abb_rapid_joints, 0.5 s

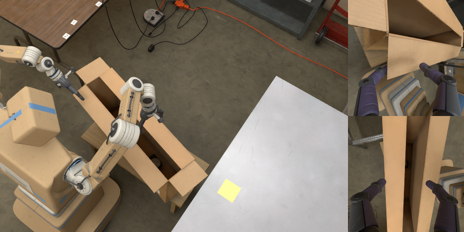R joints 154 17 -141 82 -84 53 -35, 428 -321 903, -5 -11 -99, -97 26 2, 90, tips 0 -54 146, 0 53 147. L joints 104 51 -88 121 -51 12 -112, 392 112 771, 9 -67 -74, -19 -74 64, 60, tips 0 38 146, 0 -38 146. Torso joints 254. Camera -148 -763 2411, 40 23 -89, 57 -82 5
T_ROB_R: MoveAbsJ [154.3,16.7,-141.0,81.9,-83.6,53.1,-35.2], vmax, fine, tool0;
T_ROB_R: g_MoveTo 90.3;
T_ROB_R: Set_thumb [0.0,-53.5,145.9];
T_ROB_R: Set_index [0.0,53.4,146.6];
T_ROB_L: MoveAbsJ [103.8,50.8,-88.4,121.5,-50.9,12.3,-111.7], vmax, fine, tool0;
T_ROB_L: g_MoveTo 60.0;
T_ROB_L: Set_thumb [0.0,38.5,145.9];
T_ROB_L: Set_index [0.0,-38.1,146.1];
Set_torso [254.3];

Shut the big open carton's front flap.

T_ROB_R: MoveAbsJ [154.3,16.8,-141.0,81.9,-83.6,53.1,-35.2], vmax, fine, tool0;
T_ROB_R: g_MoveTo 90.4;
T_ROB_R: Set_thumb [0.0,-54.0,146.0];
T_ROB_R: Set_index [0.0,53.8,146.6];
T_ROB_L: MoveAbsJ [111.7,47.2,-83.1,120.2,-55.7,18.6,-103.2], vmax, fine, tool0;
T_ROB_L: g_MoveTo 59.5;
T_ROB_L: Set_thumb [0.0,39.0,146.1];
T_ROB_L: Set_index [0.0,-37.3,147.1];
